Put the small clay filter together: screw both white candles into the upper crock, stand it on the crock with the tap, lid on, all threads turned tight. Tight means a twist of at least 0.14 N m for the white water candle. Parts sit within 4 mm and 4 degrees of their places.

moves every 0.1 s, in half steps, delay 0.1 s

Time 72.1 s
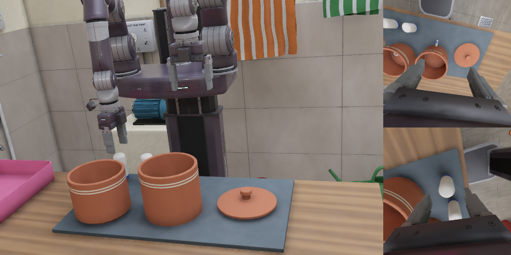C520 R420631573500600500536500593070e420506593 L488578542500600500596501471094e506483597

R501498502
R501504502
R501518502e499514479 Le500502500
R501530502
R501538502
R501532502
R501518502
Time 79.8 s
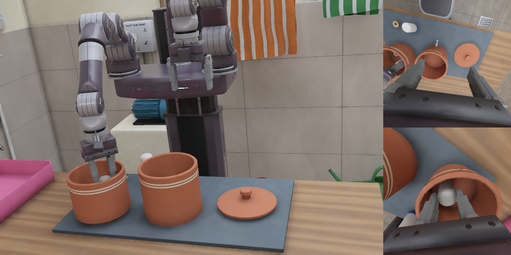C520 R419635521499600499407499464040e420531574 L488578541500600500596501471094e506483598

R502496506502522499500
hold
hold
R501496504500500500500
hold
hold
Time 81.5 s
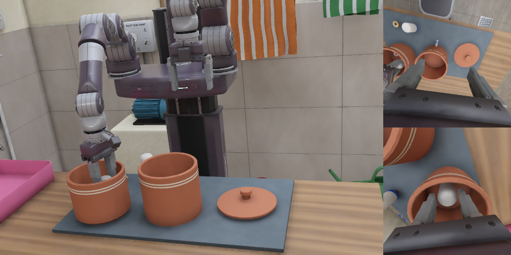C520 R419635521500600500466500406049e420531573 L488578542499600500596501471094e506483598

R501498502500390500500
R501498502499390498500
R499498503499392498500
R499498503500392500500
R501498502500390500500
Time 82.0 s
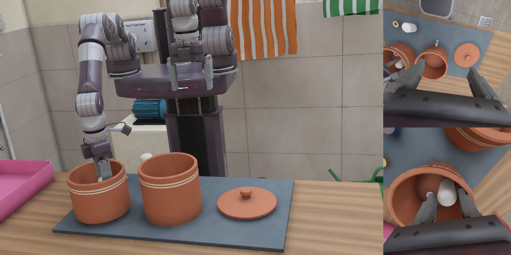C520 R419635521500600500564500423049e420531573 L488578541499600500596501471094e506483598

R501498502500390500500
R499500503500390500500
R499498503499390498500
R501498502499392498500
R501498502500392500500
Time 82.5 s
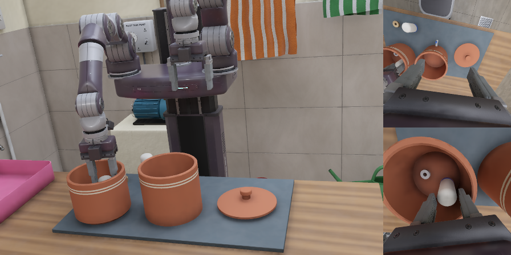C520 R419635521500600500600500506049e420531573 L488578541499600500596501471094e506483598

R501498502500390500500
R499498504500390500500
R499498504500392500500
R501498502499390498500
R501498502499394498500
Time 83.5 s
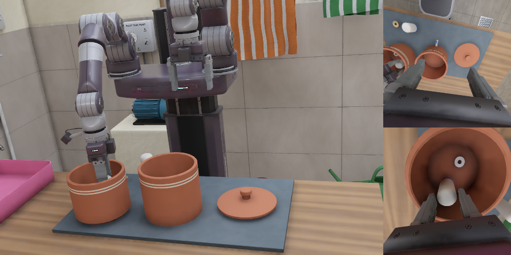C520 R419635521500600500493500600049e420531574 L488578541499600500596501471094e506483598

R499498503500500500490
R499498503500500500490
R499498503500504500490
R499498503500538500500
R501498502500582500500
R501498502500604500500
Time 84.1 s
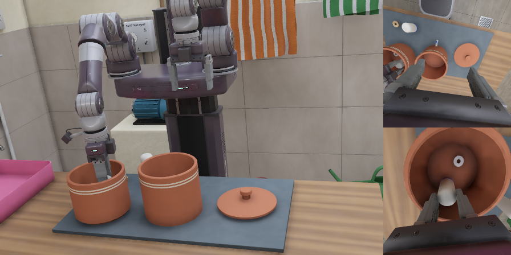C520 R419635521500600500505500600040e420531574 L488578541499600500596501471094e506483598

R499498503501608502500
R499498503501610502500
R499498503500610500500
R499498503500610500500
R501498502501610502500
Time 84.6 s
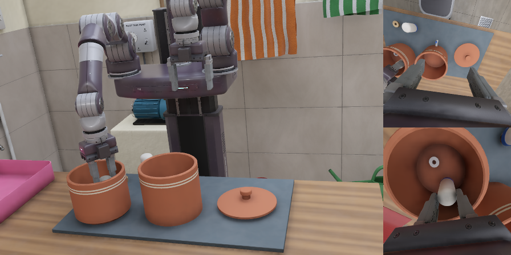C520 R419635521500600500588500548040e420532574 L488578541499600500596501471094e506483598

R501498504501608502500
R501498504501608502500
R501498504501610502500
R501498504501610502500
R501498504501610502500
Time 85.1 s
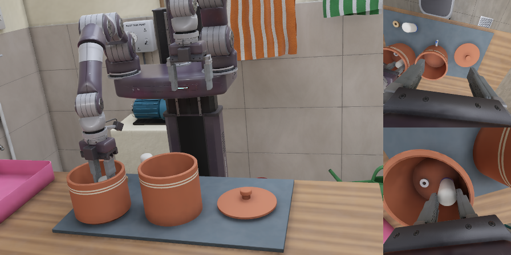C520 R419635521500600500586500448040e420532574 L488578541500600500596501471094e506483598

R501498504501610502500
R501498504503610501500
R501498502503610501500
R501498502502610499500
R501498502502610499500
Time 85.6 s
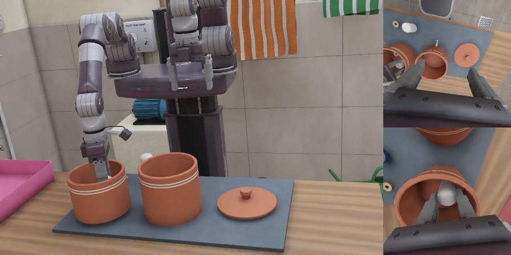C520 R419635521500600500498500400040e420532574 L488578542500600500596501471094e506483598

R501498502502608499500
R501498502502608499500
R501498502502610499500
R501498502500608500500
R501498502500572500500
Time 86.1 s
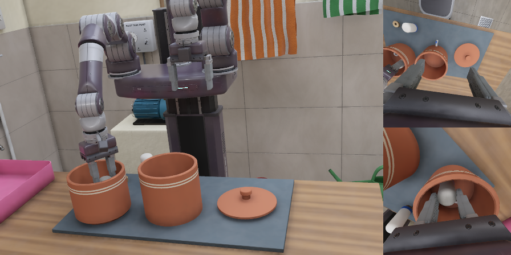C520 R419635521500600500413500451040e420532574 L488578542499600500596501471094e506483598

R501498502500528500500
hold
hold
R501498502500500500510
R501498502500500500509
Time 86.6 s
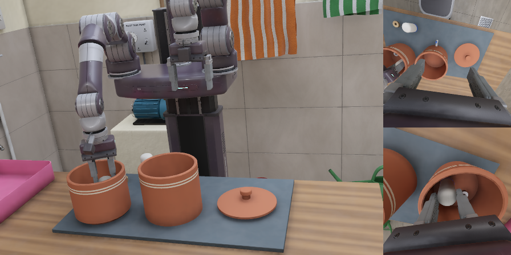C520 R419635521500600500402500482040e420532574 L488578542500600500596501471094e506483598

hold
hold
R501498502500496500500
R499498503500462500500
R499498503500418500500
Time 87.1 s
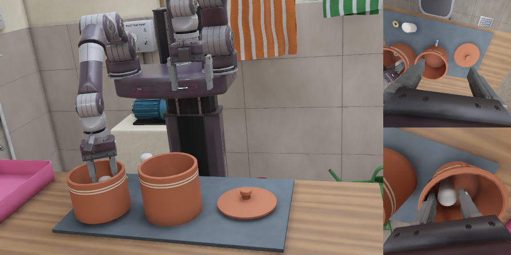C520 R419635521500600500402500480049e420532574 L488578541499600500596501471094e506483598

R499496503499396498500
R501496502499392498500
R501498502500392500500
R501498502500390500500
R499498503499390498500
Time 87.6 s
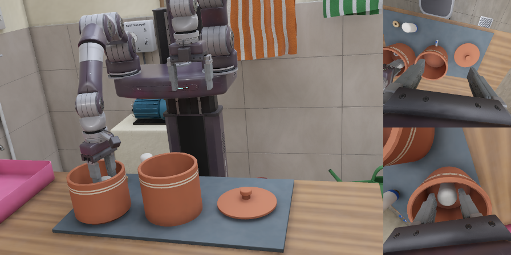C520 R419635521500600500456500410049e420532574 L488578541499600500596501471094e506483598

R499498503499392498500
R499498503500390500500
R501498502500390500500
R501498502500390500500
R501498502499390498500
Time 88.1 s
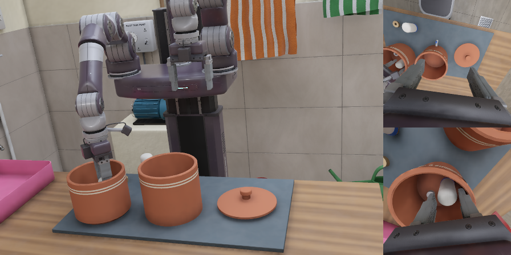C520 R419635521500600500555500417049e420532574 L488578541499600500596501471094e506483598

R501498502499392498500
R499498503500390500500
R499498503500390500500
R501498502500392500500
R501498502500390500500
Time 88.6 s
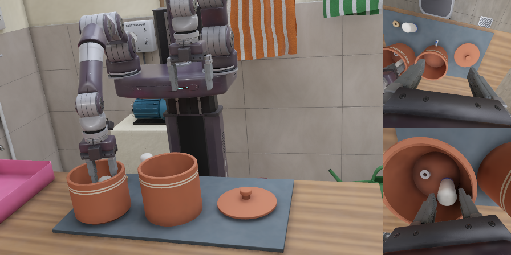C520 R419635521500600500600500506049e420532574 L488578541499600500596501471094e506483598

R499498503500390500500
R499498503499392498500
R499498503499394498500
R501498502500426500500
hold
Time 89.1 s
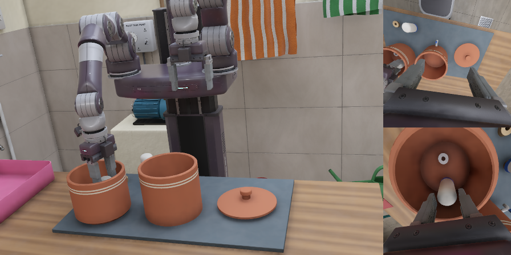C520 R419635521500600500546500589049e420532574 L488578541499600500596501471094e506483598

hold
R499498503498500501460
R499498503500500500460
R499498503500500500460
R499498503500500500490
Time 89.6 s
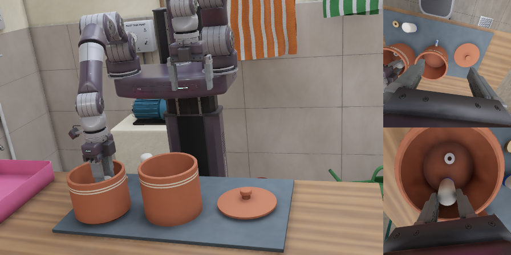C520 R419635521500600500534500594040e420532574 L488578541499600500596501471094e506483598

R499498503500504500490
R499498503500538500490
R499498503500582500500
R499498503500604500500
R499498503500608500500
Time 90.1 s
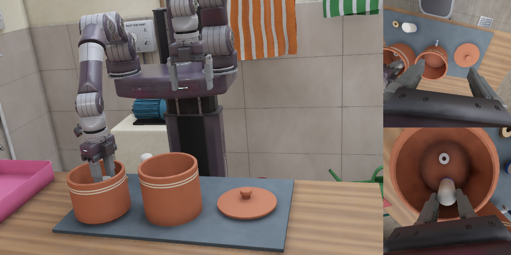C520 R419635521500600500561500579040e420532574 L488578541499600500596501471094e506483598

R501498502500610500500
R501498504501610502500
R501498504501610502500
R499498504500608500500
R499498504501610502500
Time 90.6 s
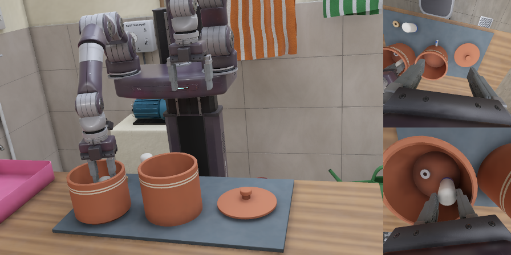C520 R419635521500600500597500477040e420532574 L488578541500600500596501471094e506483598

R501498504501610502500
R501498504501610502500
R501498504501610502500
R501498504501610502500
R501498504502610499500e499498492 Le499502498
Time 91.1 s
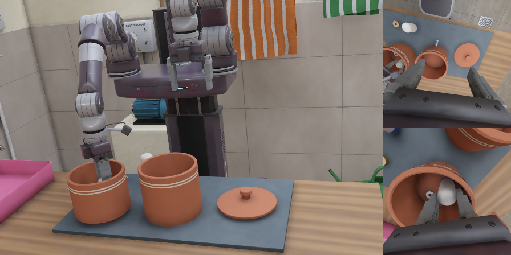C520 R419635521500600499539500408040e420532574 L488578542500600500596501471094e506483598

R501498502502608499500
R501498502502608499500
R501498502503610501500
R501498502503610501500
R501498502500610500500
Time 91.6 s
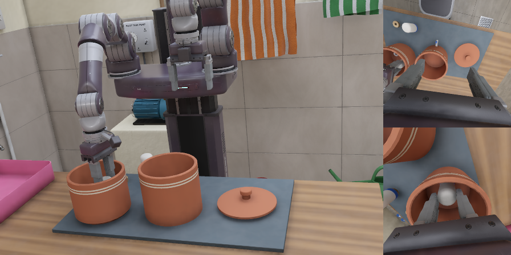C520 R419635521500600500432500427040e420532573 L488578542499600500596501471094e506483598

R501498502500606500500
R501498502500572500500
R501498502500530500500
hold
hold
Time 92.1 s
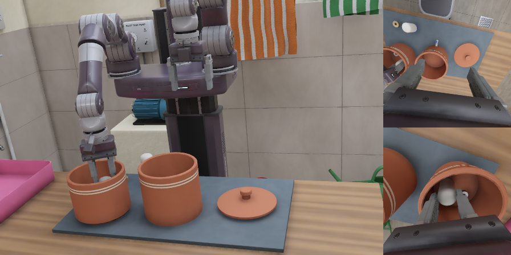C520 R419635521500600500402500482040e420532573 L488578542499600500596501471094e506483598

R501498502500498500510
R501498502500498500509
hold
hold
R499498503500498500500
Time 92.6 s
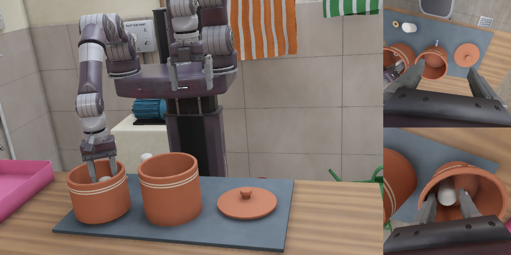C520 R419635521500600500402500481049e420532573 L488578541499600500596501471094e506483598

R499498503500464500500
R499498503499418498500
R499498503499396498500
R499498503499392498500
R501498502500390500500
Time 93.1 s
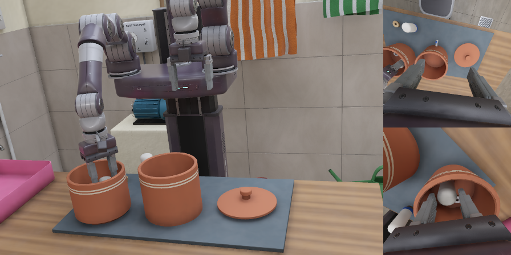C520 R419635521500600501423500436049e420532573 L488578541499600500596501471094e506483598

R501498502498390501500
R501498502499392498500
R499498503499390498500
R499498503500390500500
R501498502500390500500
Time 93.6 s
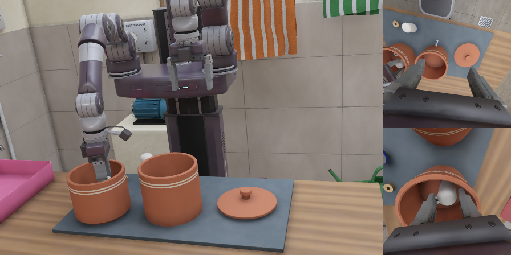C520 R419635521500600500517500401049e420531573 L488578541499600500596501471094e506483598

R501498502500392500500
R499498504499392498500
R499498504499390498500
R499500503500390500500
R500498500500390500500
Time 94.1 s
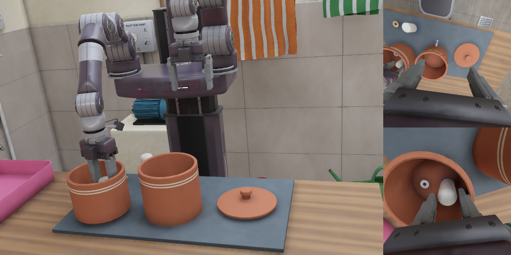C520 R419635521500600500594500465049e420531574 L488578541499600500596501471094e506483598

R501498502500390500500
R501498502500390500500
R501498502500392500500
R499498503500392500500
R499498503500390500500
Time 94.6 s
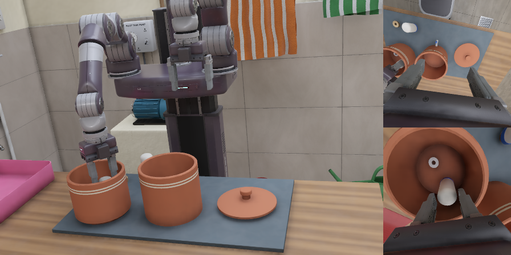C520 R419635521500600500578500563049e420532573 L488578541499600500596501471094e506483598

R501498502499390498500
R501498502499394498500
R499498503500428500500
R499498503500472500500
hold
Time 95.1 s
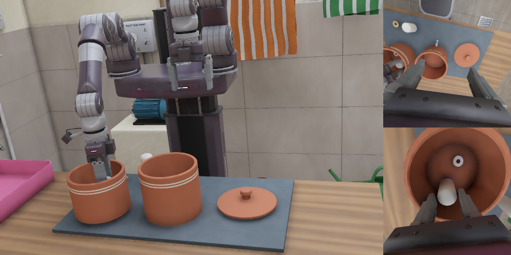C520 R419635521500600500496500600049e420532574 L488578541499600500596501471094e506483598

R501498502498500501460
R501498502498500501460
R501498502500502500490
R501498502500502500490
R501498502500504500490
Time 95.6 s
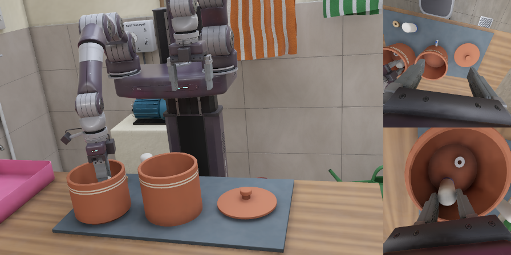C520 R419635521500600500494500600040e420532574 L488578542499600500596501471094e506483598

R499498503500536500500
R499498503500580500500
R501498502500604500500
R501498502500608500500
R501498502500608500500
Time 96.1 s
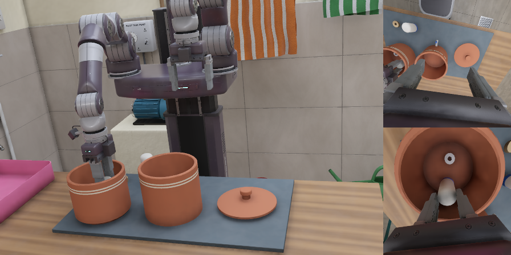C520 R419635521500600500552500585040e420532574 L488578541499600500596501471094e506483598

R501498502501608502500
R499498503501610502500
R499498503500610500500
R499498503501608502500
R499498503501608502500
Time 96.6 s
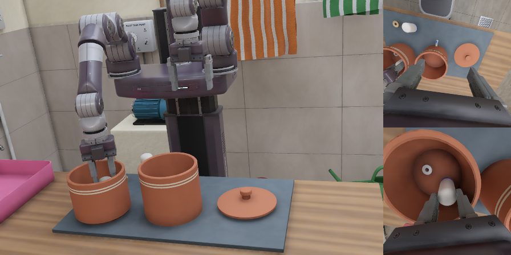C520 R419635521500600500600500509040e420532574 L488578541499600500596501471094e506483598

R499498503501608502500
R499498503501608502500
R499498503501610502500
R499498503501610502500
R499498503501608502500
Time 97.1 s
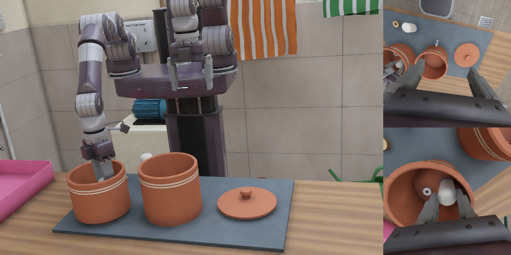C520 R419635521501600499550499413040e420532574 L488578542499600500596501471094e506483598

R499498503503608501500
R499498503503610501500
R499498503503608501500
R499498503503598501500
R499498504502586499500
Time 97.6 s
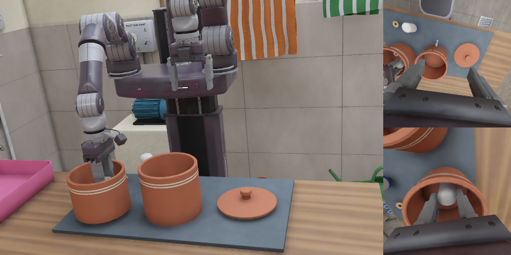C520 R419636521500600499460499408040e420532574 L488578542499600500596501471094e506483598

R499498504502568499500
R499498504502550499500
R499498504502528499500
hold
hold
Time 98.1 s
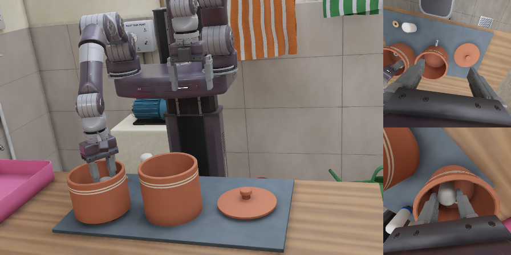C520 R419636521499600500418499443040e420532574 L488578541499600500596501471094e506483598

R499498504501502497510
R499498503501502497509
hold
R501498502
R501498504500500500500
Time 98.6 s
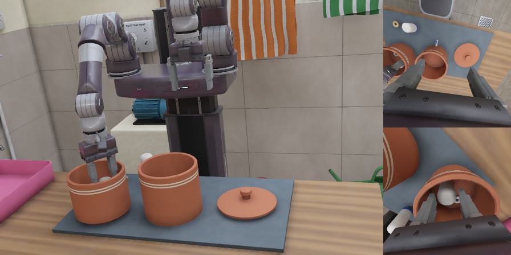C520 R419635521500600500417500444049e420532574 L488578542499600500596501471094e506483598

R501490502
R501480502
R501466504500486500500
R503456508500466500500
R510462524500440500500
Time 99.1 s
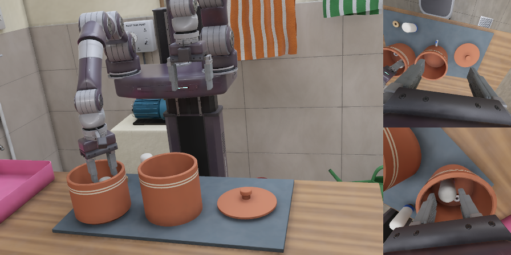C520 R419632521500600500420500441049e420529575 L488578541499600500596501471094e506483598

R521474543500416500500
R531484559500404500500
R538492569502400499521
R540498575501400497500
R541500577501400497500
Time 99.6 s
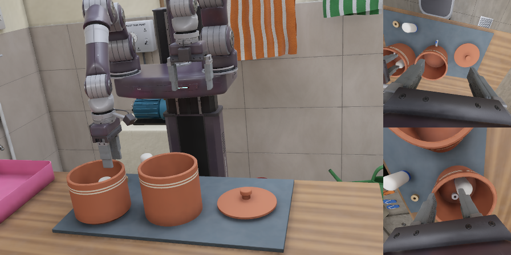C520 R427625535500600500493500400070e425515583 L488578542499600500596501471094e506483598

R539500577502400499500
R539500576500398500500e525470525 Le499502498
R540504575502398499500e525474525
R540508575502400499500e529484524
R537514570502400499500e528492520
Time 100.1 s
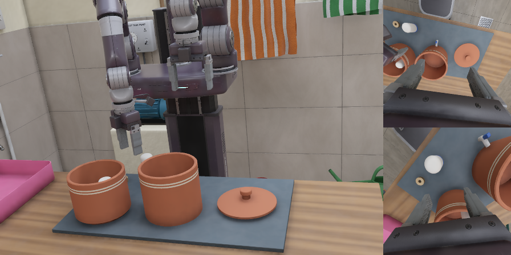C520 R436626553499600500572500430070e431509590 L488578542500600500596501471094e506483598

R531518559502402499500e524498513
R522520539501422497500e516506503
R512518521501446497500e509508497
R504512511500470500500e505506496
Re501502497
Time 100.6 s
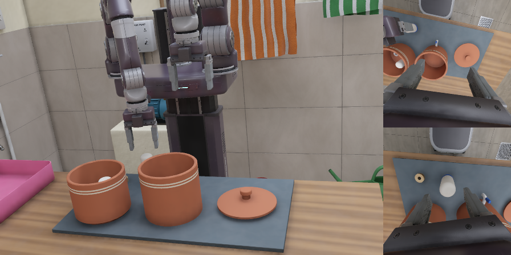C520 R444631566500600500600500502070e437509592 L488578542499600500596501471094e506484598

hold
R499498503500500500500
hold
R500508500
R500522500
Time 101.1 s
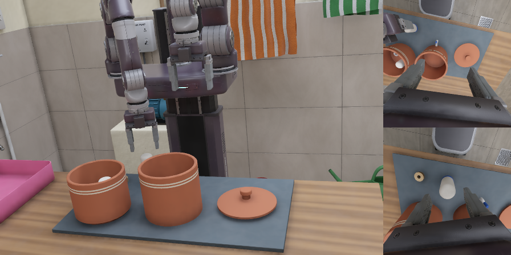C520 R444631566500600500600500507070e437509592 L488578542499600500596501471094e506483598

R498532501
R500534500
R501526502
R501512502500500500460
R499504503500500500460
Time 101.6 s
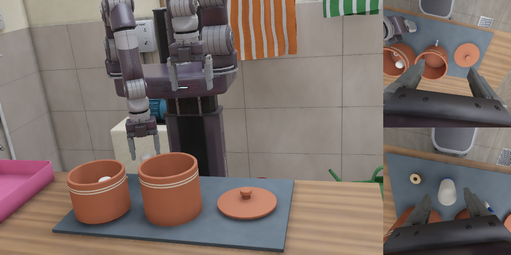C520 R444639566500600500600500506070e438515588 L488578541499600500596501471094e506483598

R499500503499500498460
R499500503499500498490
R498498501500500500490
R498492501501500502490
R499482503
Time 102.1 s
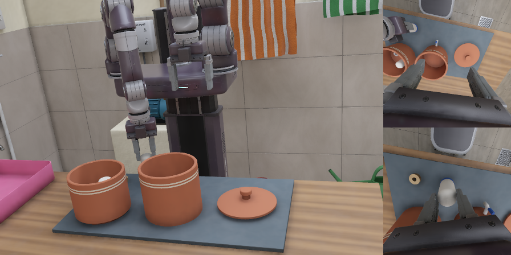C520 R444640566500600500600500507040e438516588 L488578542499600500596501471094e506483598

R499466503
R497450499
R486438490500486500500
R475430481500466500500
R468426475500438500500
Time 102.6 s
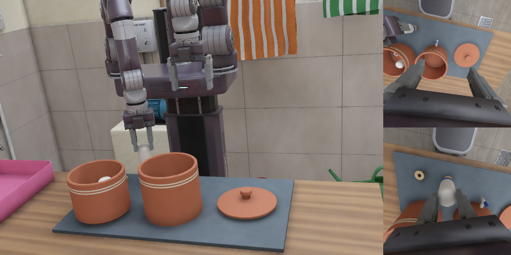C520 R442629564500600500599500511040e436508592 L488578542499600500596501471094e506483598

R465426472500412500500
R462428469500400500500
R461430467500396500500
R455440462500394500500
R449452456500394500500
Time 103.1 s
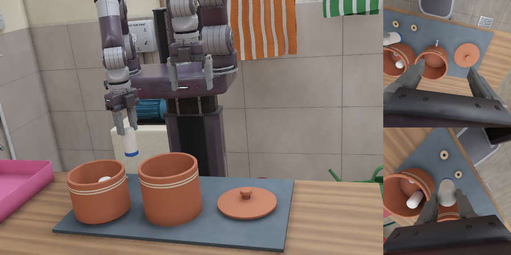C520 R433610556500600500562500578040e428498600 L488578541499600500596501471094e506483598

R443468450499396498500
R438484447497398499500
R437492445498396501500
R437494445498396501500
R441500450497396499500
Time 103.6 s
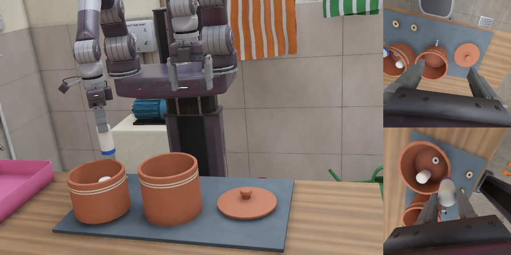C520 R417603542500600501468499595040e419500595 L488578541499600500596501471094e506483598

R447504455496398499500
R462508469496418501500
R479512482498442501500
R494508494498468501500
R500502500
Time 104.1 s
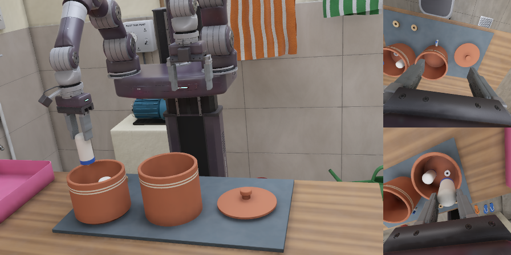C520 R405605532500600500409500541040e413507588 L488578541500600500596501471094e506483598

R501498502500498500500
hold
hold
R499512503
R498530501
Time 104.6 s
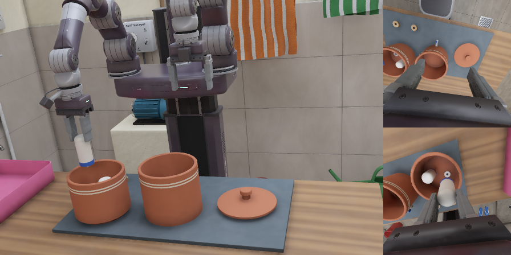C520 R404605531500600500407500537040e413508587 L488578542500600500596501471094e506483598

R498554501
R497574499
R498586501
R501582502
R501562502
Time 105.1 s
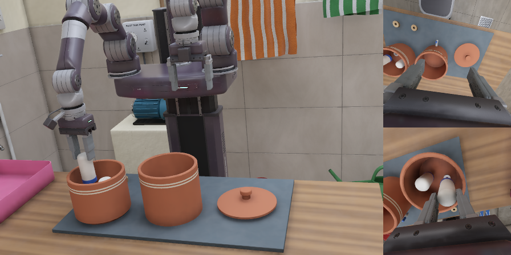C520 R404622531500600501407500537040e412517582 L488578541499600500596501471094e506483598

R501538502
R501516504
hold
hold
hold
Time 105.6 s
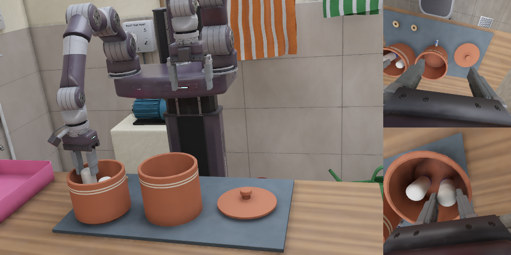C520 R404632531500600500407500537040e411523579 L488578542499600500596501471094e506483598

R501504502
R501510502
R501510502
R501508502500508500500
R501504502500546500500
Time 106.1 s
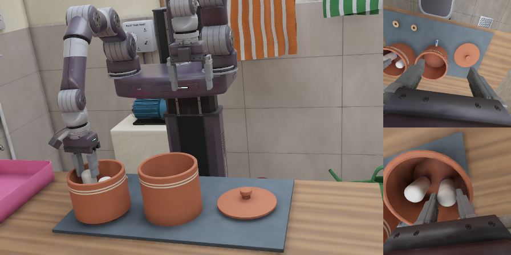C520 R404634531500600500407500537040e411525578 L488578541500600500596501471094e506483598

R499500503499588503500
R500498500499606503500
R500498500501610502500
R500498500501610502500
R500498500501610502500
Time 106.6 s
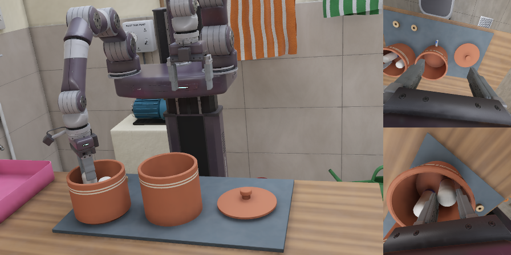C520 R404635531500600500467500595040e411525578 L488578542500600500596501471094e506483598

R500498500501610502500
R500498500501610502500
R500498500500610500500
R500498500500610500500
R500498500500612500500
